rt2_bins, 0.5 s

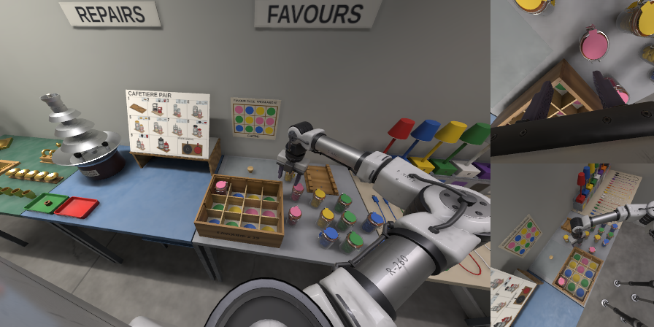R 749 -1 901, 0 0 -100, -30 -95 0, 62. Base. Camera 249 26 1412, 70 23 -67, 31 -95 0

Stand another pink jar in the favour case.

0 139 90 116 128 128 133 105 128 128 128
